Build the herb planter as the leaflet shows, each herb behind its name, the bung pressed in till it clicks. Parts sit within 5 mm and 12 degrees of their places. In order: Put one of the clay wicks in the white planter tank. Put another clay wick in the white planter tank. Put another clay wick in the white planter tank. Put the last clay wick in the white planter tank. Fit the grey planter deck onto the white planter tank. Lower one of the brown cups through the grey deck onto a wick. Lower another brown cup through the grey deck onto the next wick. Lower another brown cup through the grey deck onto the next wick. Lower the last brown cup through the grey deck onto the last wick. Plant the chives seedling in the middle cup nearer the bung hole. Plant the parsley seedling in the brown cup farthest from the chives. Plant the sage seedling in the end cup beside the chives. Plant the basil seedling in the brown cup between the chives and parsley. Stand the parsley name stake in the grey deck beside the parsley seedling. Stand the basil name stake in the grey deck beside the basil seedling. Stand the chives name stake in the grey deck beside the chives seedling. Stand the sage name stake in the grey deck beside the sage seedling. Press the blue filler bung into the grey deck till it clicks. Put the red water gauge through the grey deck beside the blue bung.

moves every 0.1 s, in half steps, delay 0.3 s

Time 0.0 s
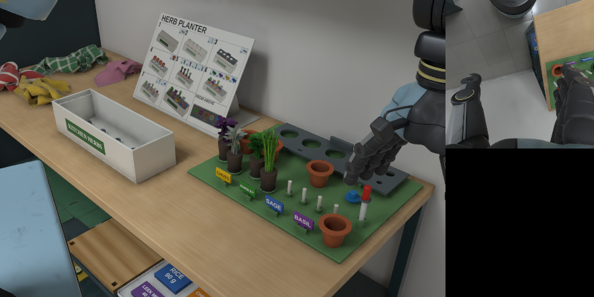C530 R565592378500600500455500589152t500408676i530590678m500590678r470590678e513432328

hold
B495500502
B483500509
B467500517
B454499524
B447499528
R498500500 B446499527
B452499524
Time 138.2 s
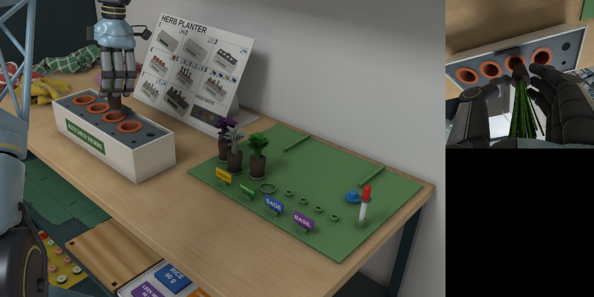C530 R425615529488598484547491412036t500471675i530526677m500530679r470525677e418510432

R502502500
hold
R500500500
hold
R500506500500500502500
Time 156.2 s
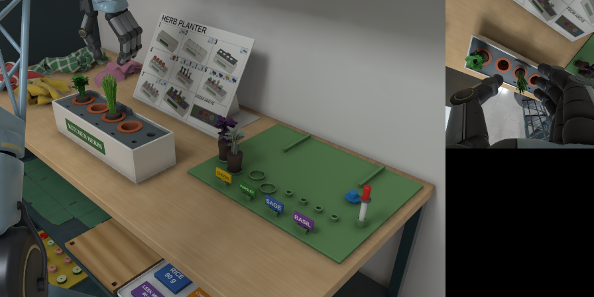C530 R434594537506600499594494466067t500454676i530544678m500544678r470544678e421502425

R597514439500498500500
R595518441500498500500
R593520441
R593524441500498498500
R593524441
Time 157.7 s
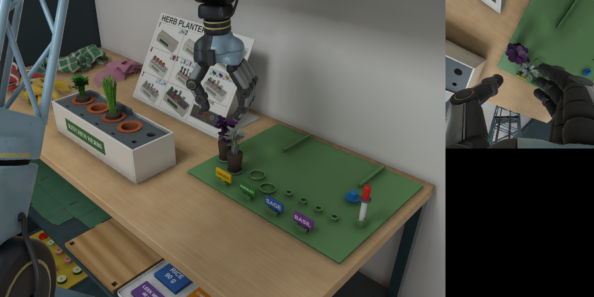C530 R504615494506600498596494472067t500454676i530544678m500544678r470544678e448490408

R500514498
hold
R500502500
hold
hold
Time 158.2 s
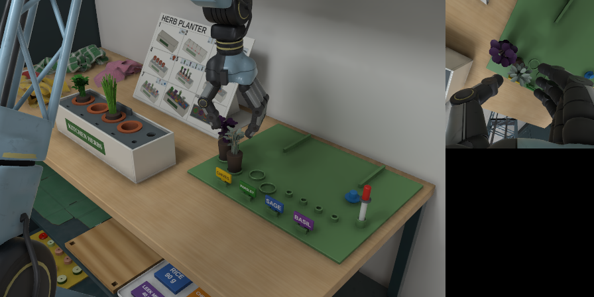C530 R506621493506600498596494472067t500454676i530544678m500544678r470544678e450492411

R500506502
R500516502
R500530502
R500542500
R500552500
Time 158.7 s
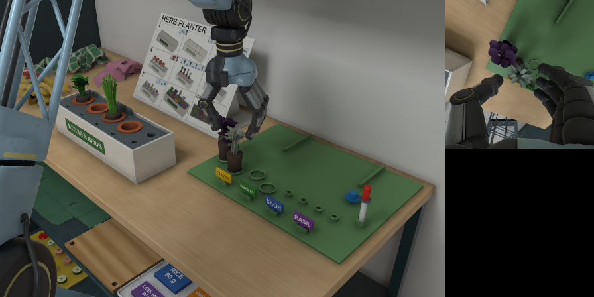C530 R506624494506600498596494472067t500454676i530544678m500544678r470544678e450493411

R502556500t500502500i500498500m500498500r500498500
R502552500t500505500i500495500m500495500r500495500
R500542498
R500534498t500505500i500495500m500495500r500495500
R500526500t500502500i500499500m500499500r500499500
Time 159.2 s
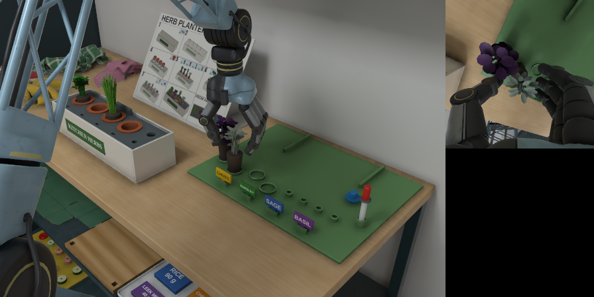C530 R506636494506600498596494472064t500455676i530543678m500542678r470542678e452498417

R500518500t500505499i500498500m500497499r500498500
R500510500t500503500i500498500m500498500r500498500
Rt500503500m500498500
Rt500501500
Rt500503500i500499500m500499500r500499500
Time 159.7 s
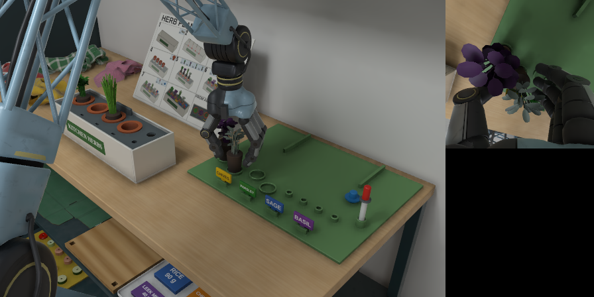C530 R506642493506600498596494472053t500461676i530538678m500537678r470538678e453500420

Rt500506499i500497500m500497500r500497500
Rt500503500m500497500
Rt500505500i500495500m500495500r500495500
Rt500504500i500495500m500495500r500495500
Rt500505500i500495500m500495500r500495500
Ri500495500m500496500r500495500
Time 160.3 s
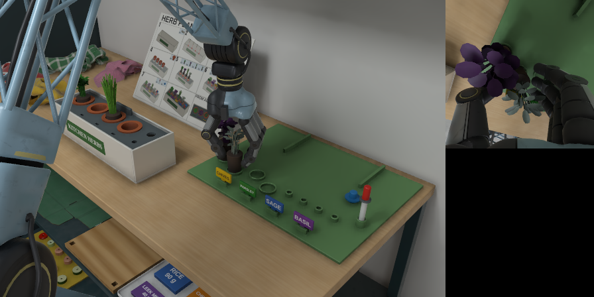C530 R506642494506600498596494472045t500465676i530534678m500534678r470534678e453500420

Ri500499500m500498500r500499500
Rt500505499i500499499m500497499r500499499
hold
Rt500506499i500497500m500495499r500498500
Ri500498500r500498500
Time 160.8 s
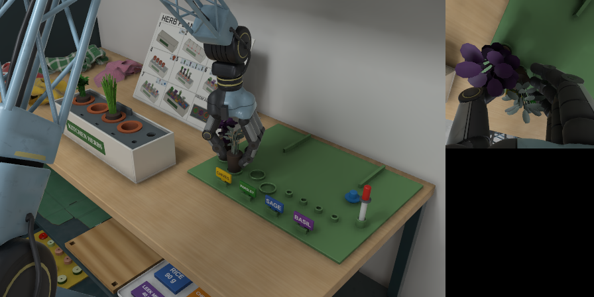C530 R506642494506600498596494472038t500469676i530529678m500530678r470529678e453500420

Rm500494499
Ri500498500m500493499r500498500
Ri500499500
R500498500t500503499m500495499
R500488500t500502499i500501500r500501500
R500476500
R498460498t500501500m500496499
R496452494t500502500m500495499
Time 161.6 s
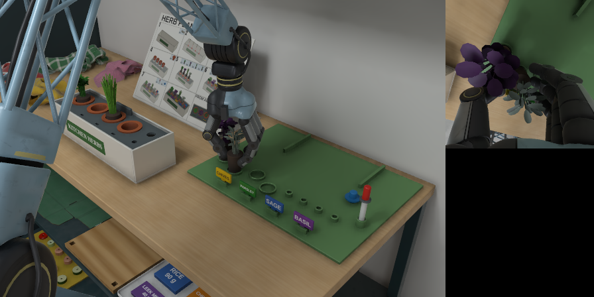C530 R506641494506600498596494472037t500471676i530526678m500531679r470526677e452500419

R484440482t500504499m500494498r500499500e489464458
R466432472500498500500i500499500
R444436471m500495499
R422448479498496500500
R408458501498496500500
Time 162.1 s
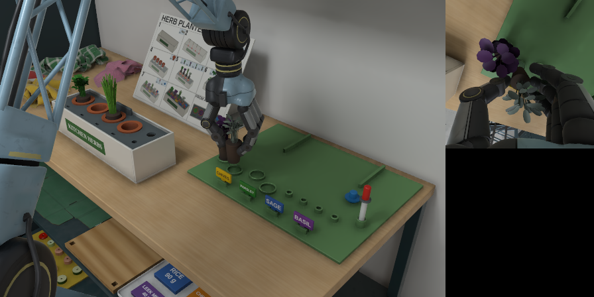C530 R503628490506600499596493473036t500470676i530527678m500530678r470526677e449492410

R404462521498496500500t500503499i500501500m500495499r500501500
R402468535498496500500
R403474543498496502500
R403476547500496502500
R405478551500496500500t500504499i500499500m500494499r500499500
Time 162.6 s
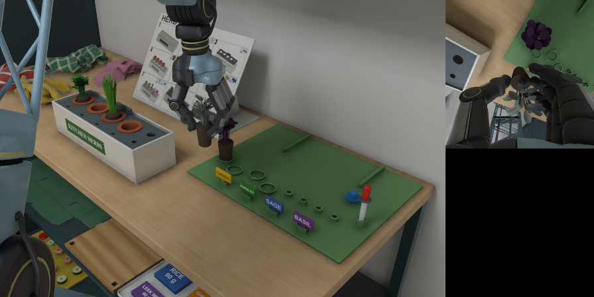C530 R482617491507600498597493475037t500471676i530527678m500531679r470526677e438485403

R405480551500496500500
R405482553500496500500t500505499
R407486553500496500500t500504499
R411494553500496500500m500495499
R425512545500496502500t500502500i500501500r500501500
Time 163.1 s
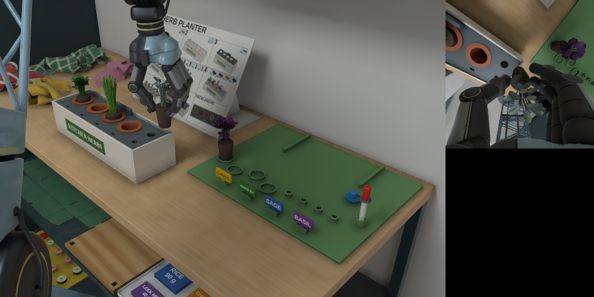C530 R455611505507600498598493479036t500471676i530526678m500530679r470526677e429487406

R446524533
R468530518t500501500m500496499
R486528510i500501500r500501500
R496520502
R500512500
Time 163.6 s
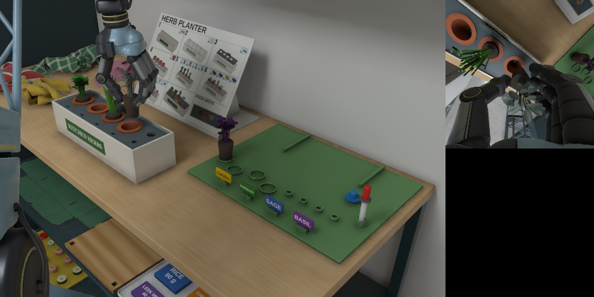C530 R438614515507600498598493482037t500470676i530527678m500530679r470527678e423493414

hold
Rt500503499m500495499
hold
hold
R502510500498500498500
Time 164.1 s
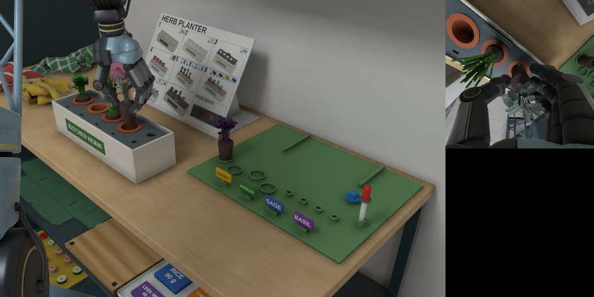C530 R437617515506600498598493482037t500470676i530528678m500530679r470527678e422494415

R502522498
R500532498t500503499i500499500
R500532498r500499500
R500530500
R500528500
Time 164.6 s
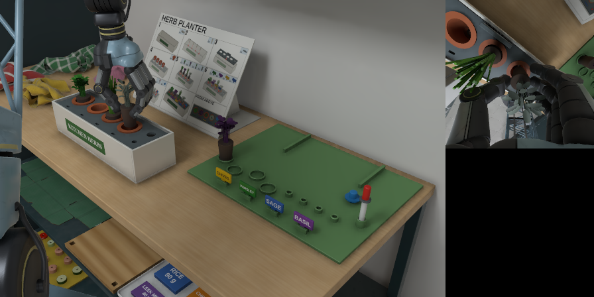C530 R438622515507600497598492482037t500470676i530527678m500530679r470527678e422495417

R500520500
R500514500m500497499
Rt500501500m500499500
Rt500499500m500501500r500501500
Ri500501500
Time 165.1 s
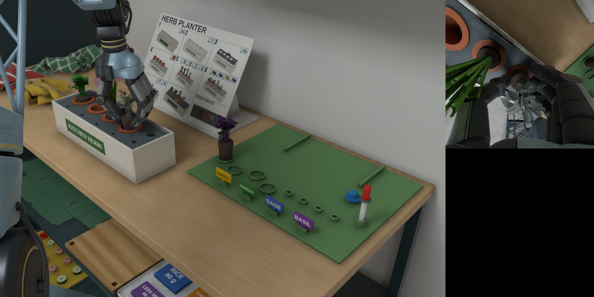C530 R438627515507600498598492482037t500470676i530527678m500530679r470527678e422497419

Rt500499500i500502500m500501500r500502500
Rt500498500m500501500r500502500
Rt500496500i500504500m500503500r500504500
Rt500493500i500507500m500506499r500507500
Rt500490500i500510500m500508499r500510500
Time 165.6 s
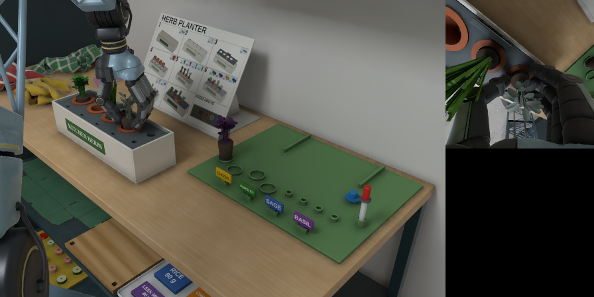C530 R438628515507600498598492482040t500469676i530528678m500532679r470528678e422497420

Rt500489499i500512500m500510499r500512500
Rt500491500m500506500
hold
hold
Rt500499500
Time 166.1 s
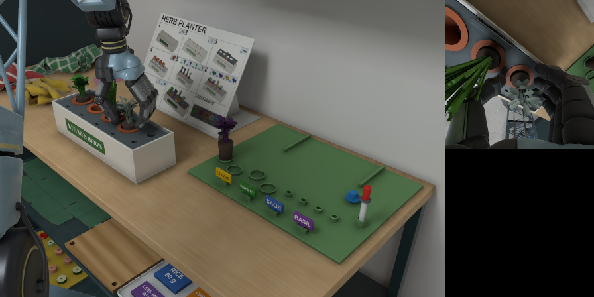C530 R438628515507600498598492482063t500456676i530541678m500543678r470542678e422497419

hold
hold
R500486498
R500468498
R502442500
R502426500
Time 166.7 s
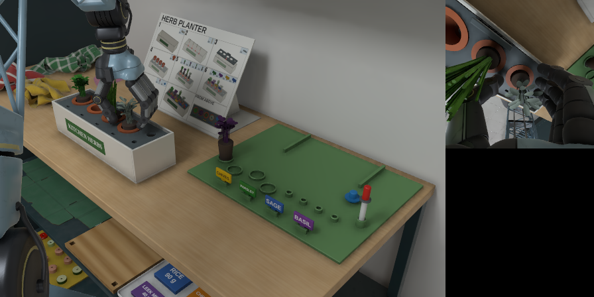C530 R438627515507600497598492482065t500455676i530542678m500543678r470543678e422497419

R500422500
R500430498
R510436498
R526442492
R554458485
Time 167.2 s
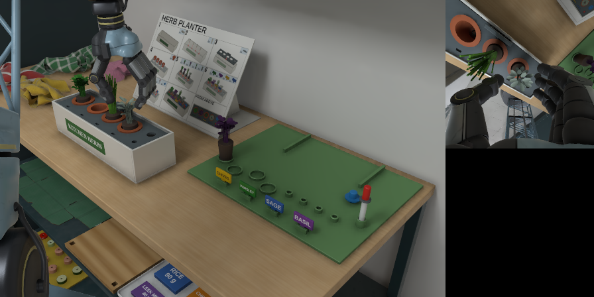C530 R438610515507600498598492482065t500455676i530542678m500543678r470543678e422492412

R576482477500498500500t500498500i500502501m500502500r500502501
R594504475
R602516477502500500500
R606526477
R604532481502500498500
